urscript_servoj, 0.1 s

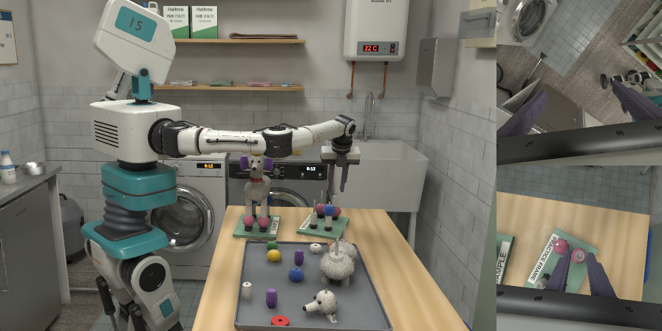R joints 93 61 -89 62 -76 79 -44, 579 -459 140, 25 24 -94, 69 -72 0, 31. L joints 154 -6 113 74 27 99 120, 350 477 437, 0 0 -100, 0 -100 0, 128. Torso joints 391. Base. Camera -689 -1346 621, 66 71 -25, 73 -68 1
servoj([1.6216, 1.0731, -1.5550, 1.0831, -1.3350, 1.3781, -0.7689]) # right
rq_move(193) # right
servoj([2.6795, -0.1049, 1.9656, 1.2925, 0.4706, 1.7334, 2.0952]) # left
rq_move(0) # left
set_torso([0.391])
set_base([0.000, 0.000, 0.0000])

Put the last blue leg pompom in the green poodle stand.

servoj([1.6701, 1.1860, -1.5689, 1.2034, -1.3215, 1.4153, -0.7745]) # right
rq_move(154) # right
servoj([2.6810, -0.1063, 1.9652, 1.2950, 0.4703, 1.7328, 2.0942]) # left
